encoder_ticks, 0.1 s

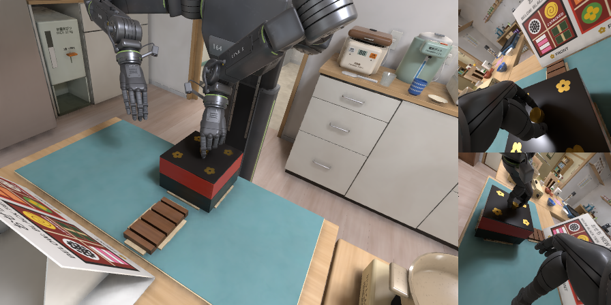R joints 75 59 -86 127 69 -52 16, 430 -116 900, 0 0 -100, 57 82 0, 81, tips 13 -10 103, 18 89 104, 4 89 105, -10 90 102, -24 87 86. L joints 112 16 -136 128 58 -76 149, 420 102 856, 0 0 -100, -87 -50 0, 16, tips 13 -20 104, 13 -59 105, 6 -37 53, -8 -35 48, -18 -35 43. Torso joints 682. Base. Camera 927 381 1281, -75 -31 -59, -48 86 17
2898,2723,1075,3493,2832,1458,2227,81,13,-10,103,18,89,104,4,89,105,-10,90,102,-24,87,86,3324,2230,506,3507,2707,1178,3739,16,13,-20,104,13,-59,105,6,-37,53,-8,-35,48,-18,-35,43,682,0,0,2048

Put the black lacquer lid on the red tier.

2898,2723,1075,3493,2832,1458,2227,81,13,-10,104,18,88,104,4,90,105,-10,89,102,-24,87,86,3324,2230,506,3506,2707,1178,3739,24,13,-14,104,13,-66,105,6,-37,59,-8,-32,52,-18,-33,48,682,0,0,2048
